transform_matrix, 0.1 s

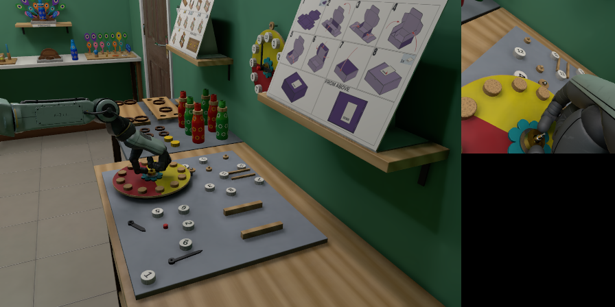R 484 -188 52, 0 1 -100, 74 -67 -1, 10, tips 21 35 129, 24 75 130, 8 53 83, -13 50 73. Base. Camera -303 -932 610, 79 45 -42, 51 -86 2
matrix: 0.674 0.738 0.000 0.484 0.738 -0.674 0.010 -0.188 0.008 -0.006 -1.000 0.052; gripper: 0.010; thumb: 0.021 0.035 0.129; index: 0.024 0.075 0.130; middle: 0.008 0.053 0.083; ring: -0.013 0.050 0.073
base: 0.000 0.000 0.000

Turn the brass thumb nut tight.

matrix: 0.803 0.596 -0.002 0.485 0.596 -0.803 0.002 -0.186 0.000 -0.003 -1.000 0.050; gripper: 0.000; thumb: 0.023 0.038 0.128; index: 0.024 0.072 0.129
